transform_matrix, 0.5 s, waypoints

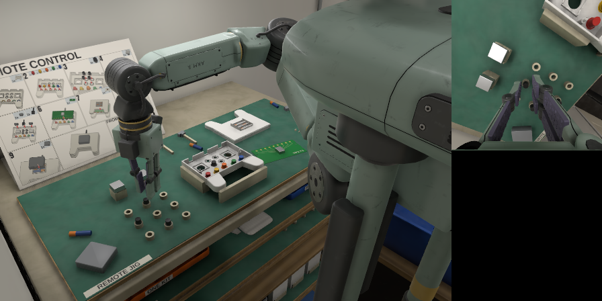R 548 249 64, 0 0 -100, -79 -62 1, 20. Base. Camera -83 432 551, 72 -44 -53, -53 -85 -1
matrix: 0.619 -0.785 -0.004 0.548 -0.785 -0.619 -0.004 0.249 0.001 0.006 -1.000 0.064; gripper: 0.020
base: 0.000 0.000 0.000

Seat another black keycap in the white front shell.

matrix: 0.624 -0.782 -0.001 0.548 -0.782 -0.624 0.002 0.252 -0.003 0.000 -1.000 0.059
